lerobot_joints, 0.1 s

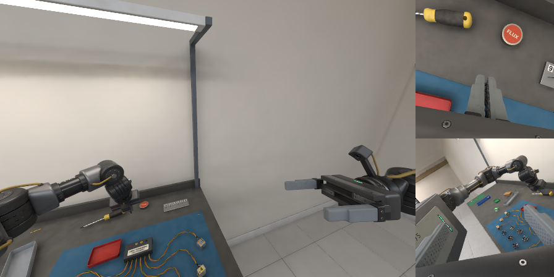R joints 52 47 -6 125 -59 41 -72, 398 -174 460, -11 99 -7, 96 9 -28, 110. L joints 84 48 -86 82 -77 -24 -27, 639 446 118, 36 19 -92, 53 -85 3, 4. Torso joints 780. Base. Camera 143 9 669, 94 9 -32, 10 -99 0
{"right_j1.pos": 51.7, "right_j2.pos": 47.4, "right_j3.pos": -5.8, "right_j4.pos": 124.6, "right_j5.pos": -59.4, "right_j6.pos": 41.2, "right_j7.pos": -71.8, "right_grip.pos": 100, "left_j1.pos": 84.3, "left_j2.pos": 48.4, "left_j3.pos": -86.2, "left_j4.pos": 82.2, "left_j5.pos": -76.8, "left_j6.pos": -24.3, "left_j7.pos": -27.3, "left_grip.pos": 3, "t1.pos": 780.1, "forward.pos": 0.0, "left.pos": 0.0, "turn_left.pos": 0.0}

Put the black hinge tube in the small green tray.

{"right_j1.pos": 51.7, "right_j2.pos": 47.4, "right_j3.pos": -5.8, "right_j4.pos": 124.6, "right_j5.pos": -59.4, "right_j6.pos": 41.2, "right_j7.pos": -71.8, "right_grip.pos": 100, "left_j1.pos": 89.3, "left_j2.pos": 55.7, "left_j3.pos": -94.7, "left_j4.pos": 88.5, "left_j5.pos": -74.8, "left_j6.pos": -20.4, "left_j7.pos": -22.0, "left_grip.pos": 0, "t1.pos": 780.3, "forward.pos": 0.0, "left.pos": 0.0, "turn_left.pos": 0.0}
